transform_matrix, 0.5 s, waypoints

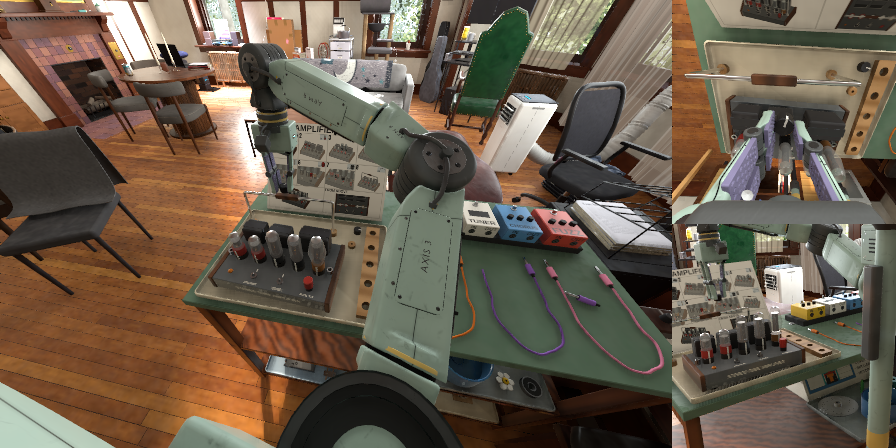R 650 310 216, -8 -2 -100, 19 -98 0, 22. Base. Camera 234 26 536, 69 23 -69, 32 -95 0
matrix: 0.978 0.189 -0.084 0.650 0.188 -0.982 -0.019 0.310 -0.087 0.003 -0.996 0.216; gripper: 0.022
base: 0.000 0.000 0.000

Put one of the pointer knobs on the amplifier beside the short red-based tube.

matrix: 0.936 0.341 -0.092 0.510 0.339 -0.940 -0.041 0.316 -0.101 0.007 -0.995 0.206; gripper: 0.009
base: -0.001 0.000 0.000
